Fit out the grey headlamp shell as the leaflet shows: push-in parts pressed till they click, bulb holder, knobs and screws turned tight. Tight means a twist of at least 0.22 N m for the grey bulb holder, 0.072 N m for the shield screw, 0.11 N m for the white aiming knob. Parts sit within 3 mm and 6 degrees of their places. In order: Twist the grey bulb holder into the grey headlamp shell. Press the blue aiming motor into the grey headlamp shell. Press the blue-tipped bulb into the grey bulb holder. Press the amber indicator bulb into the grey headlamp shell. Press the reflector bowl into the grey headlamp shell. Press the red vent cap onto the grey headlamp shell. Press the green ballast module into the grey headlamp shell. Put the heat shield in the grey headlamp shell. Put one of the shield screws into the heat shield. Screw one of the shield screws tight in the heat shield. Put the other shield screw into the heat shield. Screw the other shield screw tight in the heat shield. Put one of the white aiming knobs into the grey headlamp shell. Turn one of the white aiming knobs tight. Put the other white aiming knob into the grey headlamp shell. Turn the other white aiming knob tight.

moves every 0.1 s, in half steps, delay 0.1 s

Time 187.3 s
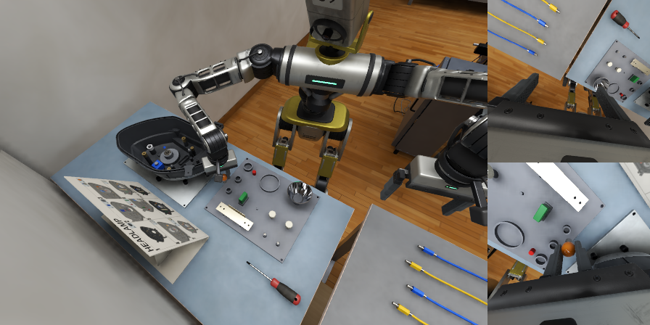C555 R471680359500600500405500470023e439629425 L587624300500600500405500533110e647586338

R436410539502494499500
R418432548502492499500
R405464558500492500500
R397490560500492500500
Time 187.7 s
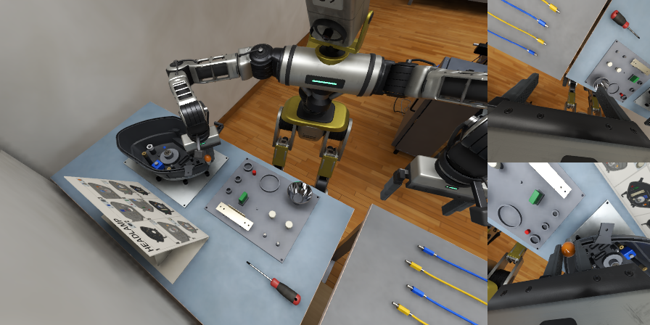C555 R456662368500600500407500464023e437622439 L587624300500600500405499533110e647586338

R393504562500492500500
R394508564500492500500
R394512564500492500500
R394516564501492502500
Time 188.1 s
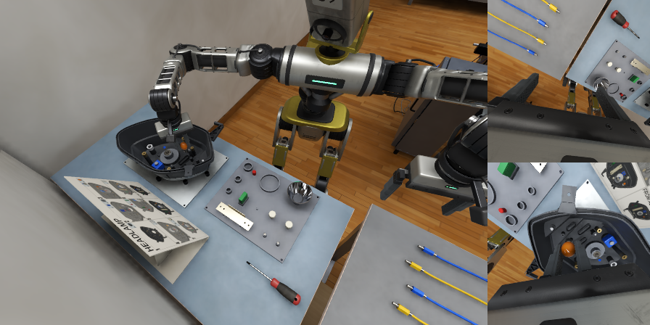C555 R432663382501600500409501459023e440617455 L587624300499600500405499533110e647586338

R394520564501492502500
R393524562501492502500
R395530561500494500500
R397536560500494500500
